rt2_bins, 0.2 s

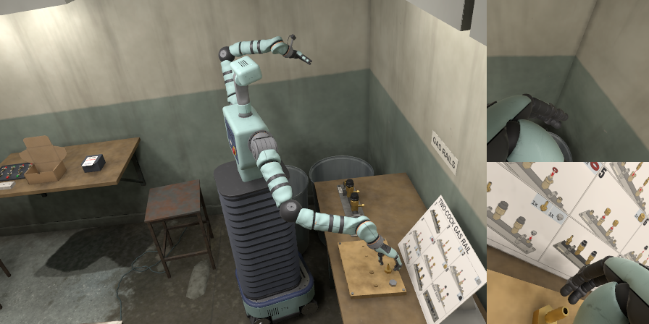R 346 -705 37, 0 0 -100, 70 -72 0, 40, tips 13 13 104, 18 66 105, 4 66 105. L 426 236 598, 65 -54 -53, -41 -84 36, 81, tips 13 10 103, 18 -89 104, 3 -89 105. Base. Camera -292 -1665 1287, 12 84 -53, 96 -24 -16

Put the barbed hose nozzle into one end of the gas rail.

0 128 128 117 128 128 128 127 128 128 128 128 128 128 128 128 128 128 128 128 128 128 128 0 128 128 128 128 128 128 128 128 128 128 128 128
